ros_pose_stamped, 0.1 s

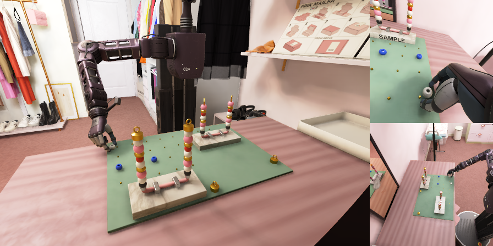R 368 -448 22, 21 36 -91, 86 -51 0, 20, tips 12 17 105, 13 62 106, 5 37 62, -8 33 55, -17 32 50. Base. Camera 992 -435 370, -83 38 -41, 41 91 1
pose: {position: {x: 0.3676, y: -0.4480, z: 0.0218}, orientation: {x: -0.848, y: -0.486, z: -0.186, w: 0.104}}
gripper: {position: 0.0198}
thumb: {thumb_x: 0.0124, thumb_y: 0.0168, thumb_z: 0.1048}
index: {index_x: 0.0128, index_y: 0.0619, index_z: 0.1056}
middle: {middle_x: 0.0054, middle_y: 0.0365, middle_z: 0.0624}
ring: {ring_x: -0.0083, ring_y: 0.0334, ring_z: 0.0551}
little: {little_x: -0.0175, little_y: 0.0324, little_z: 0.0498}
base: {forward: 0.0000, left: 0.0000, turn_left: 0.000}

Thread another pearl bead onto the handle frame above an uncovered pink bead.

pose: {position: {x: 0.3684, y: -0.4472, z: 0.0206}, orientation: {x: -0.848, y: -0.486, z: -0.186, w: 0.104}}
gripper: {position: 0.0201}
thumb: {thumb_x: 0.0124, thumb_y: 0.0163, thumb_z: 0.1049}
index: {index_x: 0.0127, index_y: 0.0624, index_z: 0.1057}
middle: {middle_x: 0.0056, middle_y: 0.0366, middle_z: 0.0623}
ring: {ring_x: -0.0083, ring_y: 0.0335, ring_z: 0.0544}
little: {little_x: -0.0172, little_y: 0.0324, little_z: 0.0500}
base: {forward: -0.0001, left: 0.0000, turn_left: 0.000}
